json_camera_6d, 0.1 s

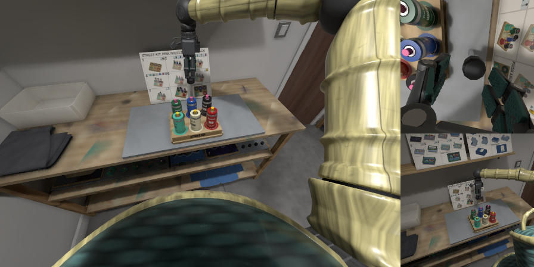R -50 -317 689, 0 65 76, 4 -76 65, 62. Camera 1378, 0 -65 -76
{"arm": {"position": [-0.050, -0.317, 0.689], "rotation": [-0.999, -0.034, 0.029, 0.044, -0.760, 0.649], "gripper": 0.062}}

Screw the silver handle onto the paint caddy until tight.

{"arm": {"position": [-0.052, -0.322, 0.698], "rotation": [-0.999, -0.038, 0.031, 0.049, -0.765, 0.642], "gripper": 0.062}}
